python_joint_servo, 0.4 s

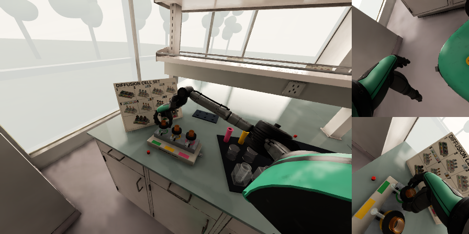R joints 59 55 -45 89 77 -67 -13, 581 -279 964, 0 -1 -100, 82 58 -1, 54, tips 15 12 125, 23 81 125, 6 81 125, -10 41 61, -22 40 55. L joints -25 9 0 60 3 0 -4, 131 312 419, -13 16 -98, -99 7 14, 96, tips 15 12 123, 21 -106 124, 4 -106 125, -13 -107 122, -28 -104 102. Torso joints 268. Base. Head -32 28. Camera 122 -49 1343, 70 -47 -54, -53 -85 5
right.servo_j([1.036, 0.968, -0.778, 1.553, 1.343, -1.175, -0.226])
right.gripper.move(0.054)
right.move_thumb(0.015, 0.012, 0.125)
right.move_index(0.023, 0.081, 0.125)
right.move_middle(0.006, 0.081, 0.125)
right.move_ring(-0.010, 0.041, 0.061)
right.move_little(-0.022, 0.040, 0.055)
left.servo_j([-0.432, 0.166, 0.007, 1.044, 0.061, -0.005, -0.072])
left.gripper.move(0.096)
left.move_thumb(0.015, 0.012, 0.123)
left.move_index(0.021, -0.106, 0.124)
left.move_middle(0.004, -0.106, 0.125)
left.move_ring(-0.013, -0.107, 0.122)
left.move_little(-0.028, -0.104, 0.102)
torso.move(0.268)
base.move(0.000, 0.000, 0.000)
head.move(-0.558, 0.490)

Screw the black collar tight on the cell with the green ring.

right.servo_j([1.251, 0.694, -0.796, 0.982, 1.653, -1.639, -1.321])
right.move_middle(0.007, 0.081, 0.125)
right.move_ring(-0.010, 0.040, 0.066)
right.move_little(-0.021, 0.039, 0.058)
left.servo_j([-0.431, 0.166, 0.006, 1.043, 0.061, -0.005, -0.071])
